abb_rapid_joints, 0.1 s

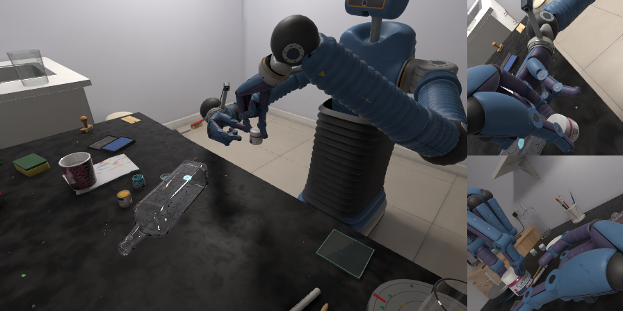R joints 73 30 -43 91 96 -31 50, 892 14 164, -13 99 -7, 99 14 9, 39, tips 15 3 144, 15 79 142, 6 35 80, -9 31 70. L joints 99 19 -49 69 93 -96 -40, 896 55 191, 0 1 -100, 0 100 1, 19, tips 16 -17 145, 15 -63 142, 7 -37 67, -10 -36 58. Torso joints 135. Camera 1341 444 459, -59 -63 -50, -72 69 -1
T_ROB_R: MoveAbsJ [73.2,29.7,-43.4,91.4,96.1,-31.0,50.2], vmax, fine, tool0;
T_ROB_R: g_MoveTo 38.6;
T_ROB_R: Set_thumb [15.4,3.2,143.7];
T_ROB_R: Set_index [15.2,79.0,142.0];
T_ROB_R: Set_middle [6.3,34.5,80.1];
T_ROB_R: Set_ring [-8.6,31.3,70.4];
T_ROB_L: MoveAbsJ [99.1,19.5,-48.8,69.4,93.5,-95.9,-40.4], vmax, fine, tool0;
T_ROB_L: g_MoveTo 18.7;
T_ROB_L: Set_thumb [16.2,-16.6,144.8];
T_ROB_L: Set_index [14.7,-63.3,141.8];
T_ROB_L: Set_middle [6.7,-37.4,67.3];
T_ROB_L: Set_ring [-9.6,-36.0,58.0];
Set_torso [135.5];

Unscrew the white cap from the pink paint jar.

T_ROB_R: MoveAbsJ [73.2,29.7,-43.4,91.5,96.1,-30.9,50.3], vmax, fine, tool0;
T_ROB_R: g_MoveTo 38.4;
T_ROB_R: Set_thumb [15.0,2.5,143.5];
T_ROB_R: Set_index [14.8,79.8,141.9];
T_ROB_R: Set_middle [6.4,34.3,80.7];
T_ROB_R: Set_ring [-8.7,31.3,69.9];
T_ROB_L: MoveAbsJ [99.1,19.1,-48.8,69.4,93.4,-95.8,-40.1], vmax, fine, tool0;
T_ROB_L: g_MoveTo 3.2;
T_ROB_L: Set_thumb [16.1,-34.6,145.6];
T_ROB_L: Set_index [17.4,-45.3,135.6];
T_ROB_L: Set_middle [7.2,-37.2,65.5];
T_ROB_L: Set_ring [-9.7,-36.1,58.0];
